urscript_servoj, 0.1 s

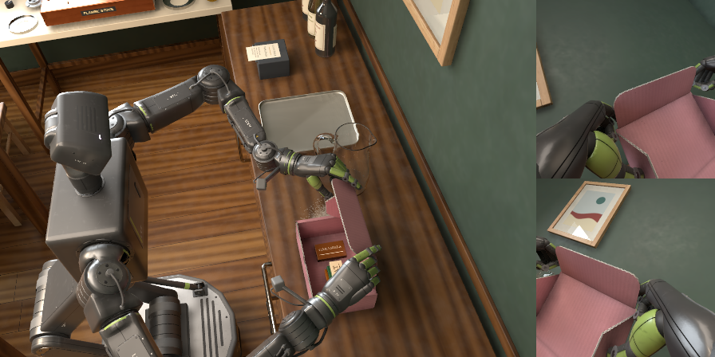R joints 60 65 -54 99 108 -8 -19, 614 -241 212, 64 54 -55, 54 19 82, 51, tips 14 1 125, 15 92 126, 7 44 75, -10 40 66, -21 39 60. L joints 91 30 -95 101 -11 -40 111, 614 -47 210, 65 -53 -55, -54 19 -82, 51, tips 14 -2 124, 15 -91 125, 6 -44 74, -10 -40 66, -21 -39 60. Torso joints 373. Base. Camera 384 -753 1243, 4 60 -80, 99 -14 -6
servoj([1.0447, 1.1306, -0.9386, 1.7223, 1.8933, -0.1394, -0.3402]) # right
rq_move(118) # right
set_thumb([0.014, 0.001, 0.125]) # right
set_index([0.015, 0.092, 0.126]) # right
set_middle([0.007, 0.044, 0.075]) # right
set_ring([-0.010, 0.040, 0.066]) # right
set_little([-0.021, 0.039, 0.060]) # right
servoj([1.5871, 0.5219, -1.6565, 1.7699, -0.1909, -0.6927, 1.9313]) # left
rq_move(120) # left
set_thumb([0.014, -0.002, 0.124]) # left
set_index([0.015, -0.091, 0.125]) # left
set_middle([0.006, -0.044, 0.074]) # left
set_ring([-0.010, -0.040, 0.066]) # left
set_little([-0.021, -0.039, 0.060]) # left
set_torso([0.373])
set_base([0.000, 0.000, 0.0000])

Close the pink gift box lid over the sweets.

servoj([0.8173, 1.1384, -0.7403, 1.7995, 2.0265, -0.0982, -0.5636]) # right
rq_move(104) # right
set_thumb([0.017, -0.004, 0.125]) # right
set_index([0.015, 0.096, 0.126]) # right
set_middle([0.007, 0.043, 0.074]) # right
servoj([1.5173, 0.5390, -1.6435, 1.8458, -0.3188, -0.7732, 1.9407]) # left
rq_move(105) # left
set_thumb([0.017, 0.003, 0.124]) # left
set_index([0.015, -0.095, 0.125]) # left
set_base([0.000, 0.000, -0.0001])
